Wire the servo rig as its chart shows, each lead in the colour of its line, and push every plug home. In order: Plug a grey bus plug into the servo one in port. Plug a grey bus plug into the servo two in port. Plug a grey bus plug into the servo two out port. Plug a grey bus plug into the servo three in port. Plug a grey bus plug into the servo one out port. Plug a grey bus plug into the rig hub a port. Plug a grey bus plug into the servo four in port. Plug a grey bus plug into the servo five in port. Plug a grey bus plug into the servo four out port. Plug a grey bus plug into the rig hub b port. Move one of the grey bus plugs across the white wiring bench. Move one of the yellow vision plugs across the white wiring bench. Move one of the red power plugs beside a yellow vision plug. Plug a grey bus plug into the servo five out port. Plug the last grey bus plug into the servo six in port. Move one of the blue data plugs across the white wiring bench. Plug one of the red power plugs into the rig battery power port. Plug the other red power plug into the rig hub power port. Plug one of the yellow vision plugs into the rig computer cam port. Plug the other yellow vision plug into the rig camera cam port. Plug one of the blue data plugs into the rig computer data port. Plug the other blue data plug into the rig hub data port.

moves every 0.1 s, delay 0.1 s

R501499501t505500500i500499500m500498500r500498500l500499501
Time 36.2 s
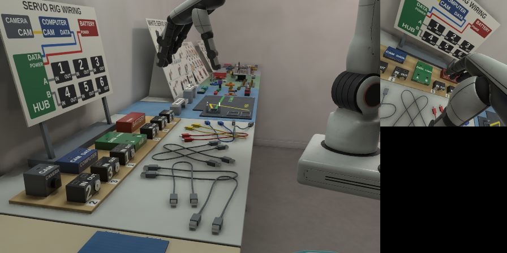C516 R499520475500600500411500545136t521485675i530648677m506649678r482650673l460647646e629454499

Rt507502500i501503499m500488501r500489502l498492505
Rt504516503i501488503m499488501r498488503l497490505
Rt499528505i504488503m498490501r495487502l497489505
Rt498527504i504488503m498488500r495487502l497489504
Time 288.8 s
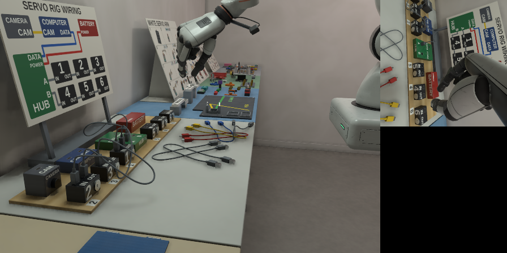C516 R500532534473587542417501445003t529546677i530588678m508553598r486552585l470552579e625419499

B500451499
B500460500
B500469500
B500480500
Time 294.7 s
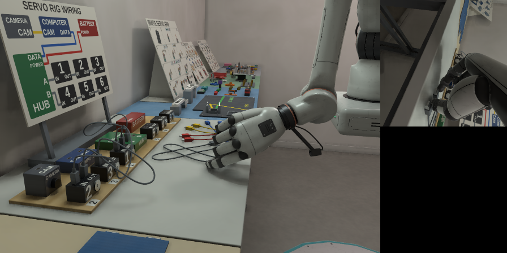C516 R518580454430552549443500418003t529546677i530588678m508553598r486552585l470552579e600443470

hold
Rt498511497i501495498
hold
Rt499511497i501495499
Rt501511496i500495498
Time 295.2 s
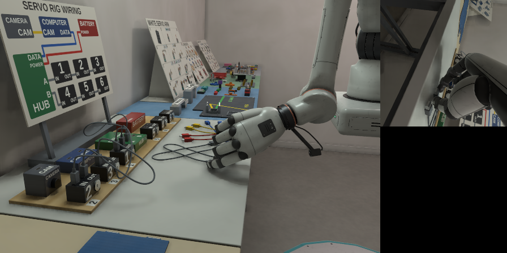C516 R518580454430552549443500418000t527553675i531586677m508553598r486552585l470552579e600443470

Rt502511496i500495498
Ri500494498
Rt502508498
hold
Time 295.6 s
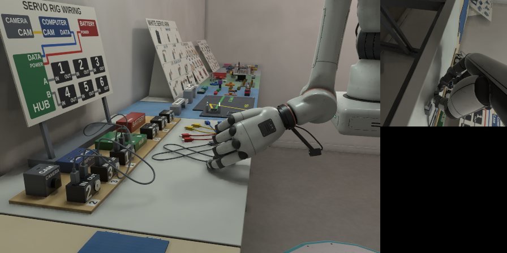C516 R518580454430552549443500418000t528555674i532587677m508553598r486552585l470552579e600443470

hold
hold
R500489501t505508498
R499480503t506507498
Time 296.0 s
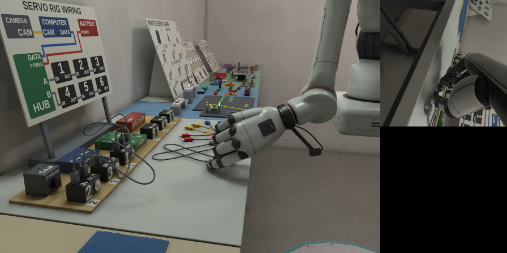C516 R518578454430552549443500418000t529555675i532587678m508553598r486552585l470552579e601441471

R493480508500502499500t507507498
R485486516499505498500t504507498
R475491525498508497500t500507498
R467493533497510497500t496508497
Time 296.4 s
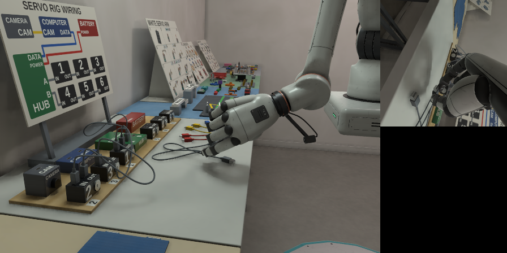C516 R512572460435554553437501422000t535555675i532587678m508553598r486552585l470552579e602437478

R464492536496510496500
R464492537496510496500
R463491538496509497500
R464492538496508497500
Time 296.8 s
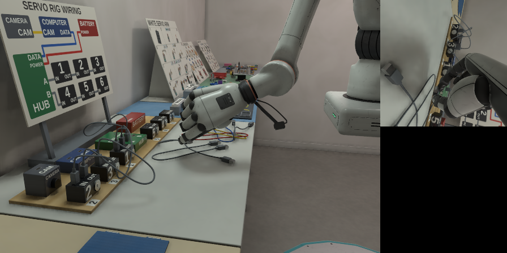C516 R496570476447561559427501432000t531555675i532587678m508553598r486552585l470552579e597436487

R464492539496508497500
R464493539496507498500
R466493536496506498500
R468493534496505499500
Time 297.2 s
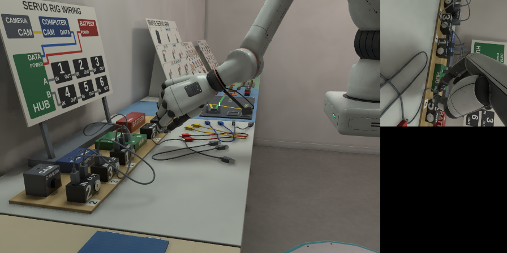C516 R482568491455566560420501440000t530555675i532587678m508553598r486552585l470552579e593437494

R474495529497504499500
R482499522498503500500
R490504512
R496510505499500501500t501503499
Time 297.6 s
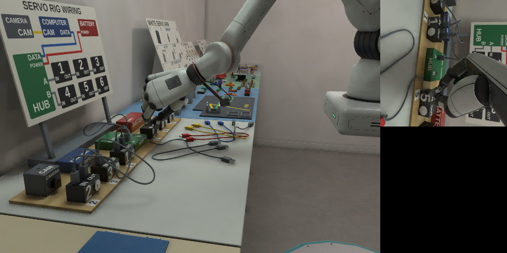C516 R471568502460569560417501445000t531562673i532581676m508553598r486552585l470552579e587440500

R500510501
R501505500
Rt501502499
Rt502502499
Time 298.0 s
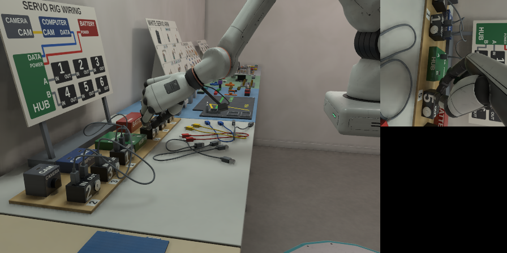C516 R470570502460570560417500445000t530561673i532581676m508553598r486552585l470552579e586442500

R501499501t504502499
Rt505502499i500498499
Rt504503499
Rt503504499
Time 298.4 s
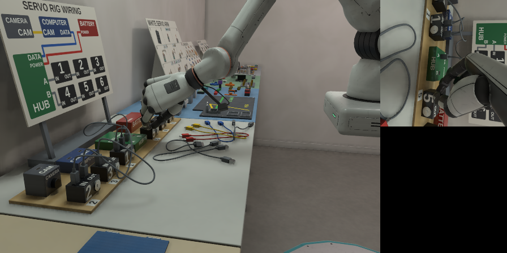C516 R470570502460570560417500445000t533561672i532581676m508553598r486552585l470552579e586442500

Ri500498500
Rt501504499
hold
Rt503496500i500505500
Rt504492500
Rt505489500i500505500
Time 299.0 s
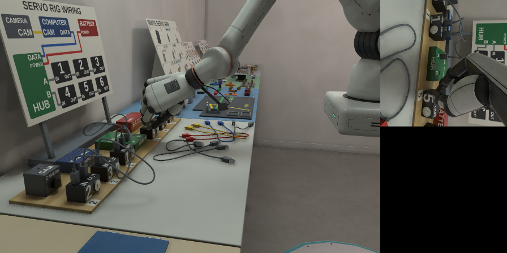C516 R470570502460569560417500444000t533561673i532581676m508553598r486552585l470552579e586442500

Rt503491500i500505500
Rt497496502i499503500
Rt494497503i499501501
Rt493498503i498496501
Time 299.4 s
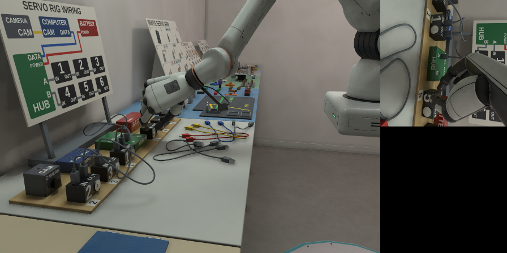C516 R470570502460569560417500444000t536550674i531588676m508553598r486552585l470552579e586442500

Rt496497502
Ri499498501
Rt499498501i500501501
hold
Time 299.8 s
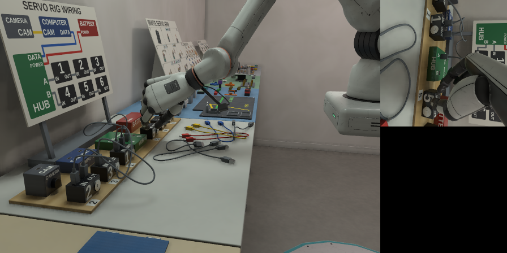C516 R470570502460569560417500444002t530546677i530586678m508553598r486552585l470552579e586442500

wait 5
R502499501
hold
hold
R503485500
R505470500
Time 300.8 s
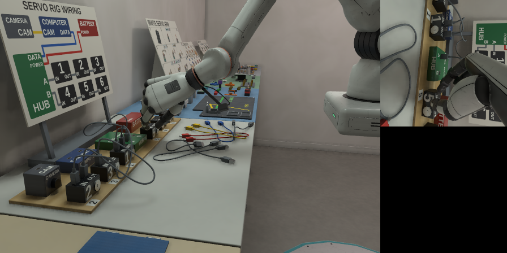C516 R471570502460570560417500444002t530546677i530586678m508553598r486552585l470552579e587440500

R507458500500501500500
R510456501500503500500
R514461502499508501500
R519471505498513502500
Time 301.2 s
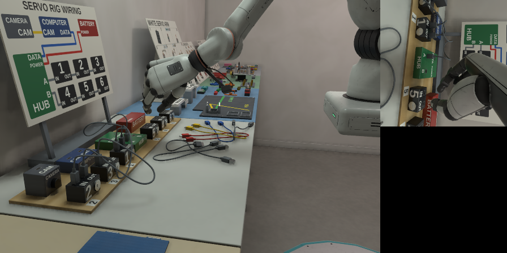C516 R473555502460569560416499446002t530546677i530586678m508553598r486552585l470552579e596433501

R520481507498516502500
R521485508498518502500
R521487507498518501500
R520487508499518500500
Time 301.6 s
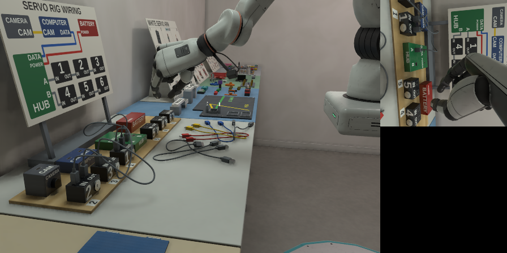C516 R483544505473571565405493468002t530546677i530586678m508553598r486552585l470552579e605428500

R520487508498518499500
R519487508498518498500
R518487508497518497500
R518489507497518497500
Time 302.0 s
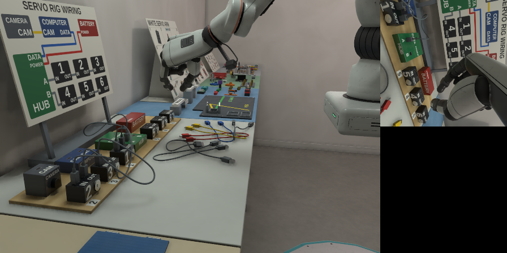C516 R492539509491574566400493494002t530546677i530586678m508553598r486552585l470552579e608427500

R516489508496517496500
R515490507496515496500
R511491506497512497500
R508494504498508497500
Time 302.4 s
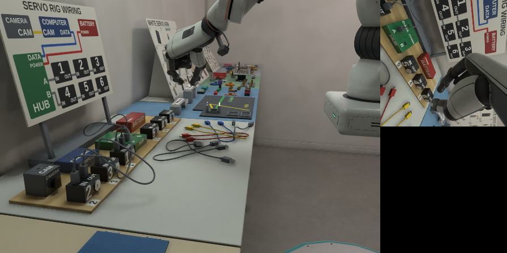C516 R499535512509579561402498517002t530546677i530586678m508553598r486552585l470552579e609426500

hold
R502499502500502499500
hold
hold
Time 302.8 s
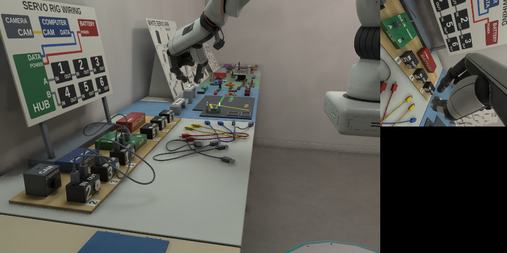C516 R501534512514579559403500523002t530546677i530586678m508553598r486552585l470552579e609426500

B500503500
B500511500
B500523500
B500535500
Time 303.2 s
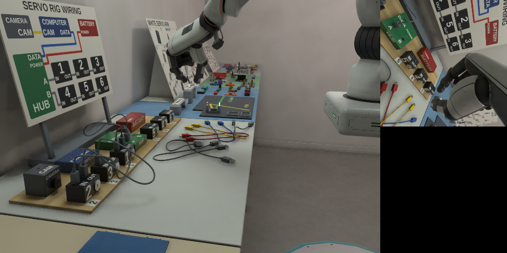C516 R500534510515579559403501523002t530546677i530586678m508553598r486552585l470552579e608426495

B500546500
B499554500
B499558500
B500563500
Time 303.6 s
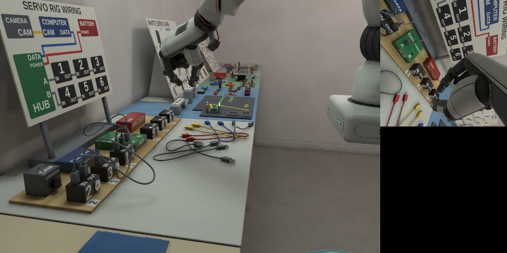C516 R496534489515579559403501523002t530546677i530586678m508553598r486552585l470552579e603426473

B500564500
B499563500
B499559500
B500554500
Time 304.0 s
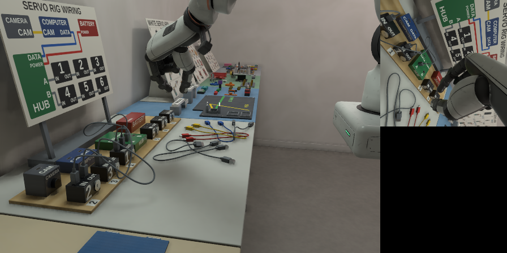C516 R491534462515579560403501523002t530546677i530586678m508553598r486552585l470552579e598426446

B500545500
B500534500
B500524500
B500512500
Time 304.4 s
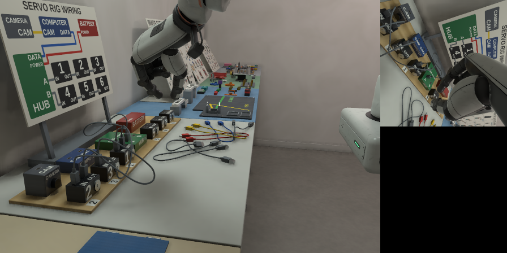C516 R487534444515579560403501523002t530546677i530586678m508553598r486552585l470552579e595426431

hold
hold
hold
hold
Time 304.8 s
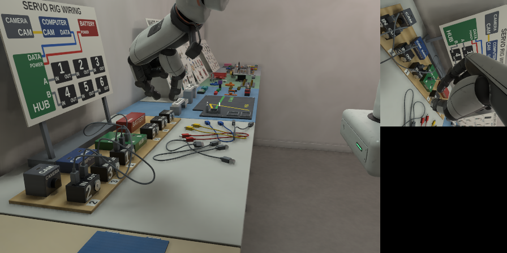C516 R487534443515579559403501523002t530546677i530586678m508553598r486552585l470552579e594426430

hold
hold
hold
R505504512499504500500
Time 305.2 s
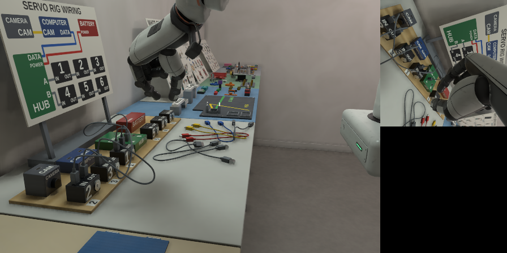C516 R487534442515579560403501523002t530546677i530586678m508553598r486552585l470552579e594426430

R510509525499508500500
R514514536499511501500
R516515541499513501500
R517516543499515501500
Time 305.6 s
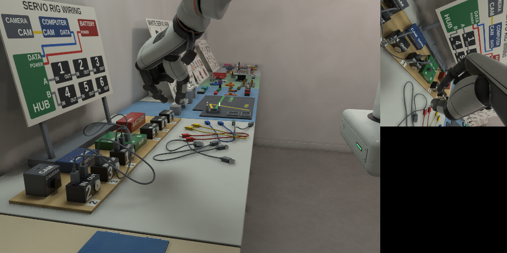C516 R492540456523580555408501538002t530546677i530586678m508553598r486552585l470552579e592427433

R516516543499515501500
R517517543499515501500
R517518542500515501500
R514520536501513501500
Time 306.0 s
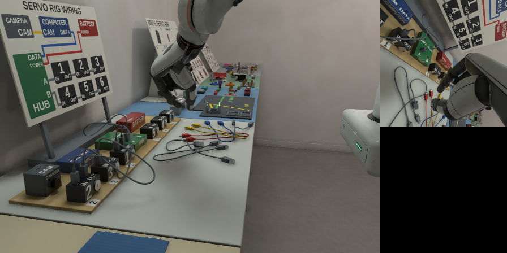C516 R499548474534582546419500559002t530546677i530586678m508553598r486552585l470552579e588429438

R511524528501512501500
R507529517501509500500
R503533509501507499500
R501528503501505499500
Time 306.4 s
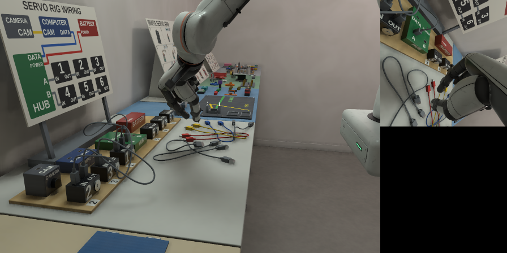C516 R502561483541582541429500570002t530546677i530586678m508553598r486552585l470552579e578435440

R501520501
R501510500500501500500
hold
hold
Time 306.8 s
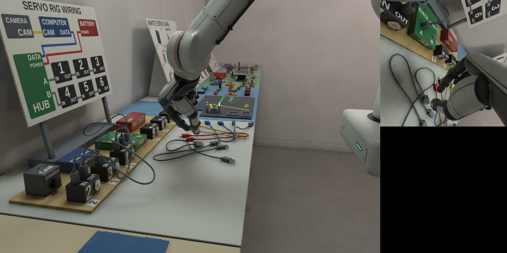C516 R502567483543581540431500572002t530546677i530586678m508553598r486552585l470552579e574438440

hold
R502504502500499496500
R503509504500499492500
R504514507499499489500
R505515508499499488500
